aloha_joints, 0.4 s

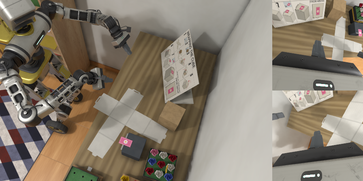R joints 85 44 -82 107 71 -52 49, 530 -60 235, 51 51 -70, 42 -85 -31, 0. L joints 60 31 -39 100 47 -89 31, 581 148 257, 62 -22 -76, -24 -97 8, 0. Torso joints 416. Base. Camera 809 -649 1290, -10 47 -88, 96 27 4
[1.051, 0.537, -0.673, 1.748, 0.819, -1.557, 0.545, 0.00, 1.491, 0.760, -1.434, 1.876, 1.247, -0.915, 0.863, 0.00, 0.416, 0.000, 0.000, 0.000]

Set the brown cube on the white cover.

[1.014, 0.524, -0.660, 1.759, 0.899, -1.668, 0.637, 0.00, 1.512, 0.809, -1.411, 1.809, 1.402, -1.099, 0.978, 0.00, 0.416, 0.000, 0.000, 0.000]
